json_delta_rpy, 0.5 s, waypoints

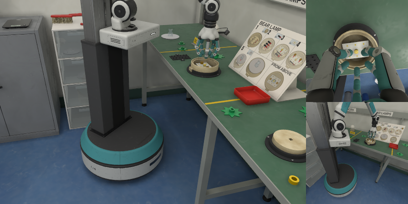R 516 141 898, 0 0 -100, -22 -98 0, 45, tips 0 -31 147, 30 -10 146, 18 25 147, -18 25 147, -29 -9 147. Base. Camera 1034 -1137 1387, -48 71 -51, 82 57 2

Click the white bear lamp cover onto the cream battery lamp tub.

{"arm": {"position": {"x": -11.2, "y": 9.2, "z": 6.0}, "rotation": {"roll": -0.1, "pitch": 0.0, "yaw": 23.1}, "thumb": {"thumb_x": 0.0, "thumb_y": -0.1, "thumb_z": 0.0}, "index": {"index_x": -1.3, "index_y": 0.3, "index_z": -0.4}, "middle": {"middle_x": -0.8, "middle_y": -0.3, "middle_z": -0.5}, "ring": {"ring_x": 0.5, "ring_y": -0.4, "ring_z": -0.5}, "little": {"little_x": -0.6, "little_y": -0.2, "little_z": 0.1}}, "base": {"forward": 0.2, "left": -0.4, "turn_left": 0.0}}
